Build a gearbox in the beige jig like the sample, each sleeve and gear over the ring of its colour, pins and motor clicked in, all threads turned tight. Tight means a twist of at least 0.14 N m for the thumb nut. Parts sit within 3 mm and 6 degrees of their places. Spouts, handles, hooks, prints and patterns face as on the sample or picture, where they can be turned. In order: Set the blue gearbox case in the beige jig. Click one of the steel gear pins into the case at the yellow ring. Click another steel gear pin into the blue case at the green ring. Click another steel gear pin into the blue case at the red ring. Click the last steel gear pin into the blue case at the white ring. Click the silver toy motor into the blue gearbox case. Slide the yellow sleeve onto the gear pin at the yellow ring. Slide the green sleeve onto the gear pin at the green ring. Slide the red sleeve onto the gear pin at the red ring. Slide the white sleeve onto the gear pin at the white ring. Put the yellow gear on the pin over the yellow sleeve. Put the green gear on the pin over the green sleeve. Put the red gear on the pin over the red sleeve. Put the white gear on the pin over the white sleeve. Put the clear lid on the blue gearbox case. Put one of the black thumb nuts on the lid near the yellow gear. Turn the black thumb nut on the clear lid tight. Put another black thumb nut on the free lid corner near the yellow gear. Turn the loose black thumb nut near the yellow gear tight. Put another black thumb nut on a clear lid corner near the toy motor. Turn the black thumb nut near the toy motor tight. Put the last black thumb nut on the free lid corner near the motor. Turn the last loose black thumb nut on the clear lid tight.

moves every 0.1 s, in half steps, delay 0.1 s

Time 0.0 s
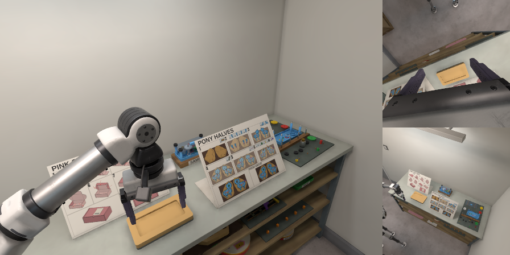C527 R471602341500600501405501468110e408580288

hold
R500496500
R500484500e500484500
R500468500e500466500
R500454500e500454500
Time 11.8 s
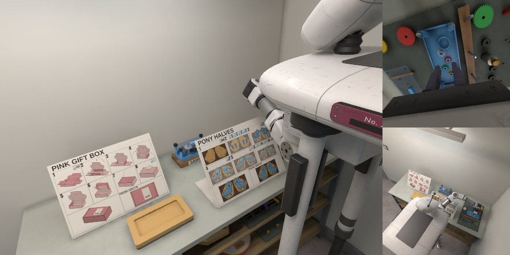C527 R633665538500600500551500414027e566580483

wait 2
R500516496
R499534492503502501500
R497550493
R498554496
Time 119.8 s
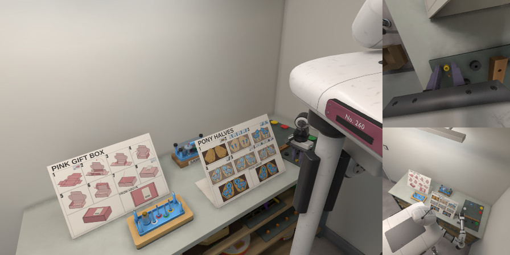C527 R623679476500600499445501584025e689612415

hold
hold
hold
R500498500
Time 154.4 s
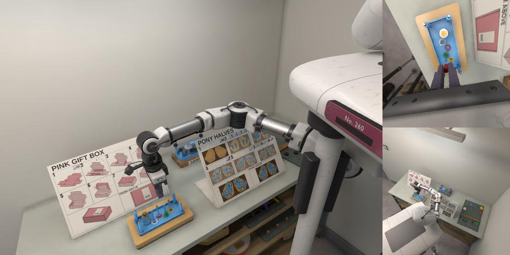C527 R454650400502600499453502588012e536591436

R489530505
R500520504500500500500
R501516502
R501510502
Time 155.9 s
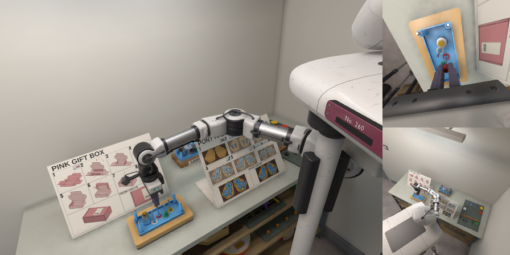C527 R452658401501600499452502588012e535594436

R500508500
R500506500
hold
hold
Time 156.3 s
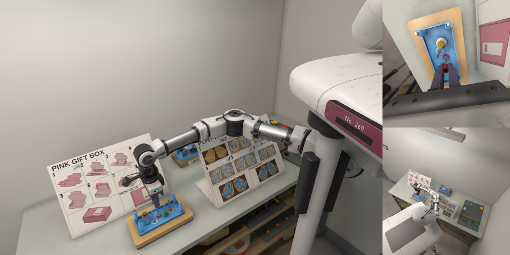C527 R452660400501600499452502588012e535595436

hold
R500514500
R500530500
R500542500
R500544500
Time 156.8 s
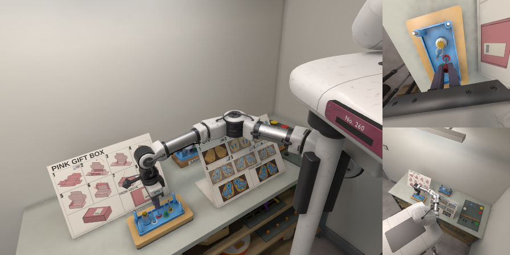C527 R452664400501600499452502588012e535598436

R500538500
R500530500
R500520500
R500512500
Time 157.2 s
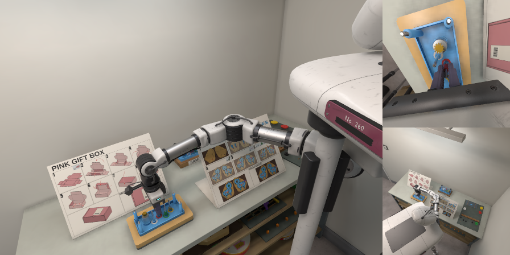C527 R452671400501600499452502588012e534601436

hold
hold
R500502500500500500510
hold
hold
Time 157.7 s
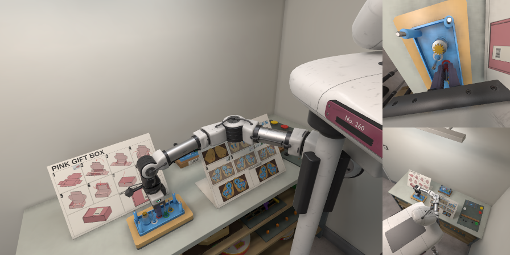C527 R452672400501600499452501588012e534601436

hold
hold
hold
R500486500
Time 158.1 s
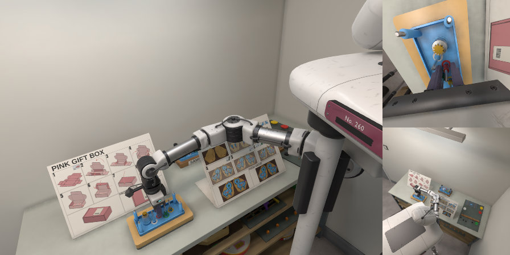C527 R452672400501600499452501588022e534601436

R500464500
R503436501500500500503
R507412501500502500500
R532410508500508500500
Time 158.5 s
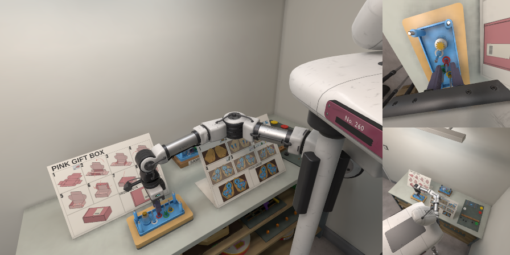C527 R453660401501600499452501588022e535595437

R565428516500514500500
R595452524500518500500e572474571
R607466526500518500500e581478572
R609476527499518498500
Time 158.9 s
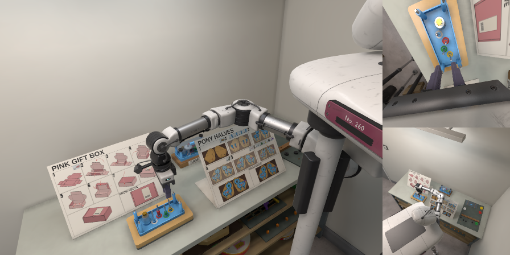C527 R470648405500600499463501593025e549588449

R609480527499518498500
R611484526499520498500
R611486531499520498500
R610486533499518498500
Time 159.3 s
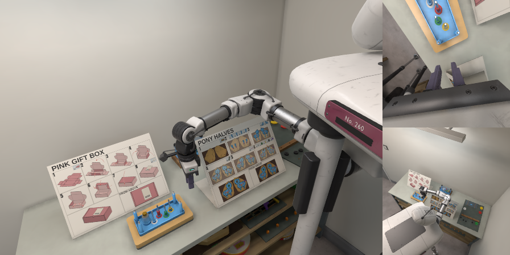C527 R492644410500600499476501597025e568583461

R608486539499518498500
R607486541500520500500
R607488546500520500500
R604488549497518499500
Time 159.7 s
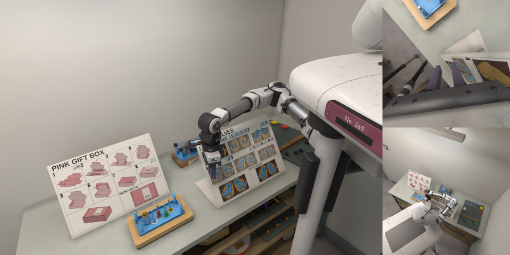C527 R514641419499600499489501599025e591580468

R603490552497518499500e627504511
R601488553499518498500e628508504
R600488555499518498500
R597488559499520498500
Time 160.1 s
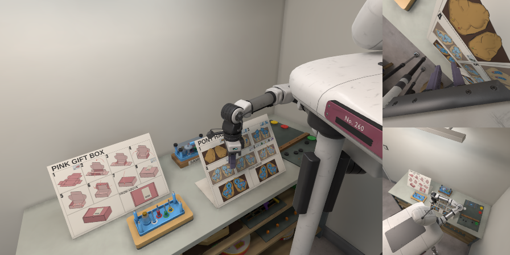C527 R535638430499600498502502600025e618581468

R596490561500520500500
R596490561502518499500
R596490561501518497500
R593490565499518498500
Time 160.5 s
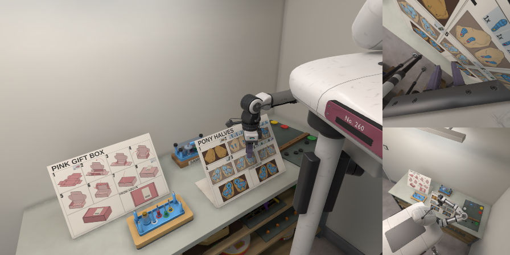C527 R555636443499600499516501599025e644583461

R592490567500518500500
R592490567502518499500
R590492568501520497500e578516443
R589494571499520498500e570520444
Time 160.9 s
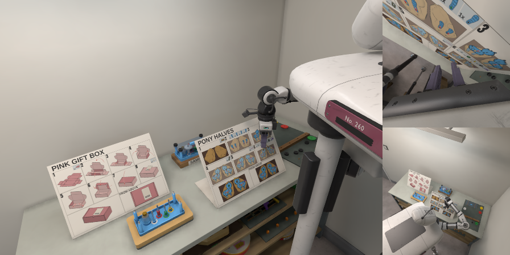C527 R575634457499600499529501596025e665586449

R587496571500518500500e563522445
R586500574502518499500
R585504577501518497500
R580510581499518498500
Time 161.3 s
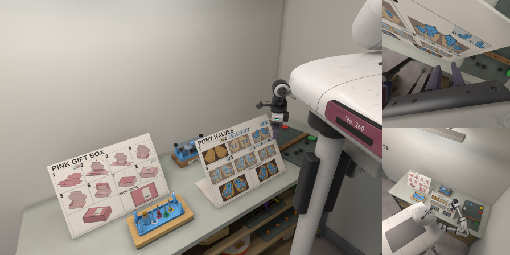C527 R593634472499600499541502591025e676590438

R573518584500518500500
R560532585502518499500
R542546589502518499500
R523562588502520499500
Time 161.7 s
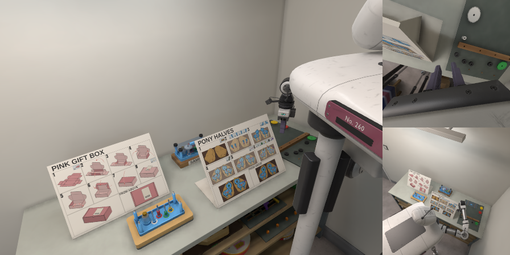C527 R606640490499600499553502585025e678594436

R503574584502518499500
R494584572502518499500
R491588560503518501500
R494582542503514501500
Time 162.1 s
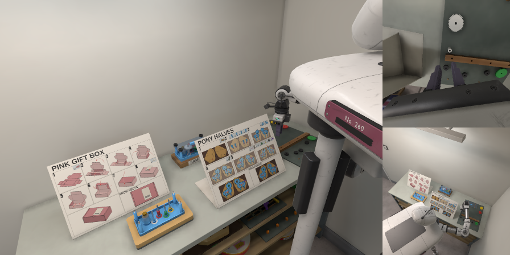C527 R607657505499600499564502577025e672601443

R493564520
R496538506502504499500
R496518500
hold
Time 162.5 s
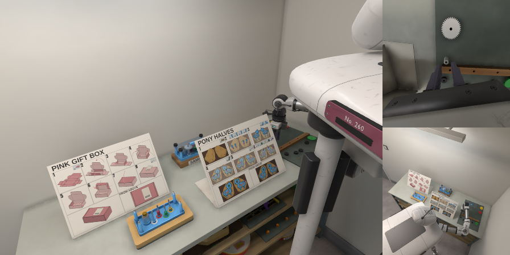C527 R606667508499600499567501574025e671605444

hold
hold
hold
R500512500e498514501
R500526500497500499500
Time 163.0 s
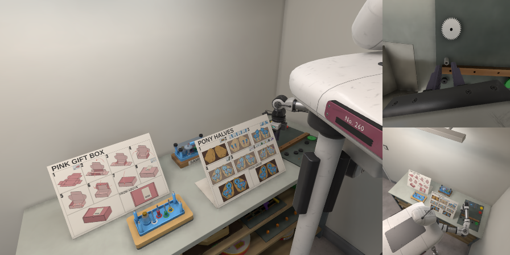C527 R606667508499600500567501574025e671606444

R500538500
R500540500
R500534500
R500524500
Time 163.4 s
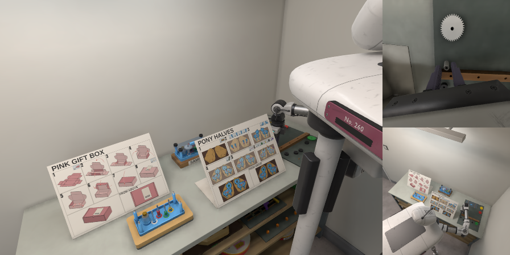C527 R606675507499600498567502574025e670610445

hold
R500504500
hold
R500500500500500500475
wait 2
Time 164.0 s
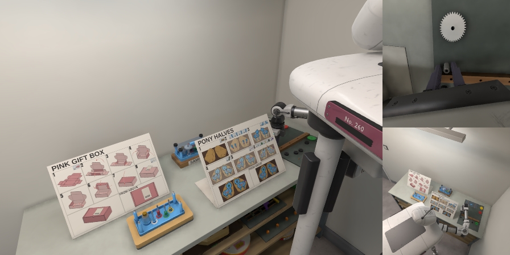C527 R606677507499600498567502574025e670611445

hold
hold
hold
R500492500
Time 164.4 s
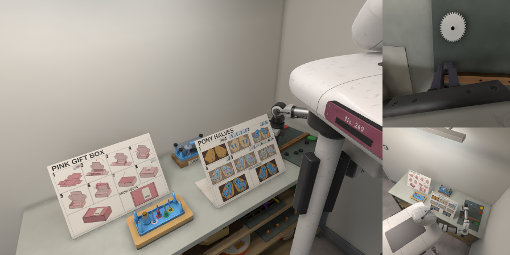C527 R606677507499600498567502574011e670611445

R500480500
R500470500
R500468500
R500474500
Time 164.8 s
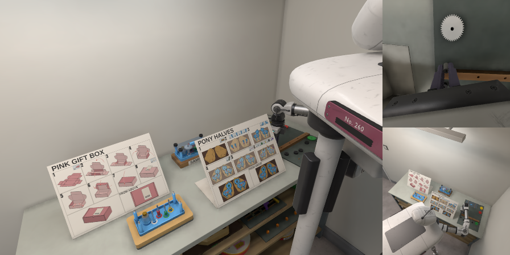C527 R606671507499600499567502574012e670608445

hold
hold
hold
R500500500
R499496503
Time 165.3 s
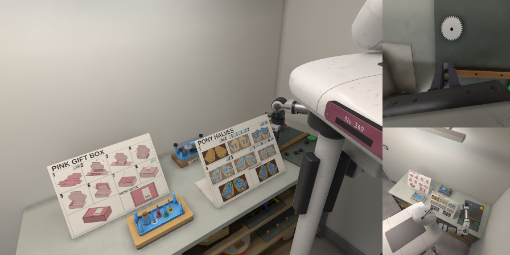C527 R606670508499600498567502574011e670607445

R493480514500496500500
R482462529500492500500
R464436544500486500500
R446418551500484500500
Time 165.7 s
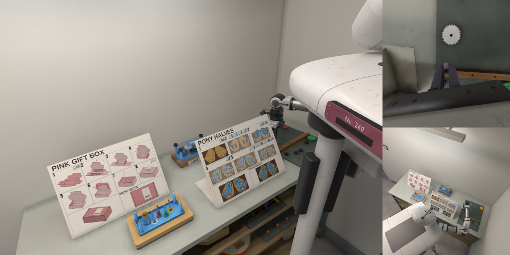C527 R602662513499600498563502578011e666603449

R426412547502482499500
R413416535502482499500
R399426517500482500500
R389438500500482500500
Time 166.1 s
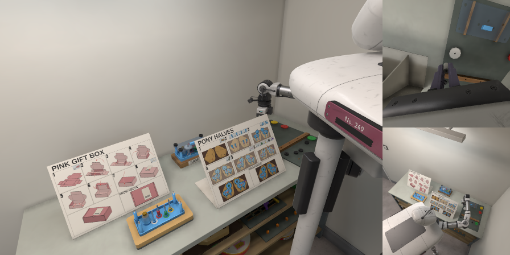C527 R585645520500600498552502585011e651594460

R382454483500480500500
R379466471500480500500e426488530
R379476461500482500500
R380484453500482500500
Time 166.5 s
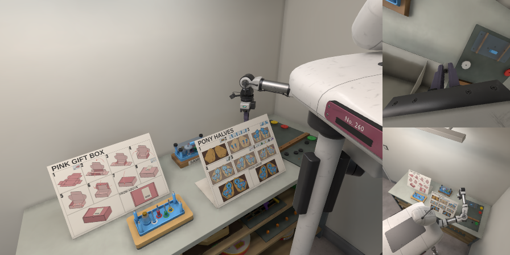C527 R560637515500600498540502592011e634590466

R383492446500480500500
R386498442501480502500
R386504438501482502500
R387508435500482500500
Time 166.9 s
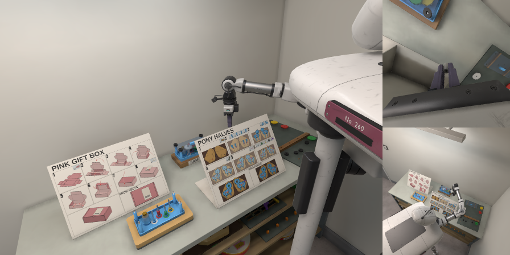C527 R536636503500600499527501596011e618589470

R388510432500482500500
R390512432498482501500
R393514428499480503500
R395514427501480502500
